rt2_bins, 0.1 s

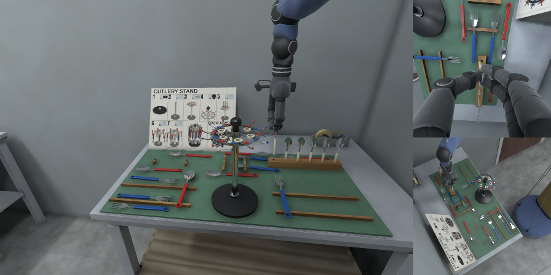R 822 -449 189, 0 0 -100, 100 1 0, 0, tips 0 -10 176, 15 7 178, -15 7 177. Base. Camera 76 -320 504, 88 16 -44, 15 -99 -5

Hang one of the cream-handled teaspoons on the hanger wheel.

0 126 136 144 128 128 131 255 128 128 128 128 128 128 128 128 128 128 128 128
